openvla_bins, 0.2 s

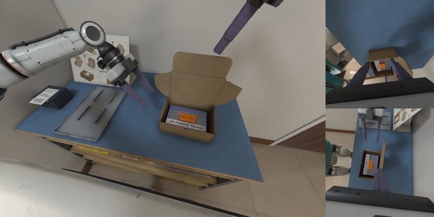R 176 -186 337, -33 54 78, 27 -73 62, 0. L -64 -51 464, 55 64 53, 26 -74 62, 79. Base. Head 12 50. Camera 478, 0 -64 -77

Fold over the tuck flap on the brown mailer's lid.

113 120 138 128 128 128 0 107 109 136 121 149 110 157 128 128 128 128 128
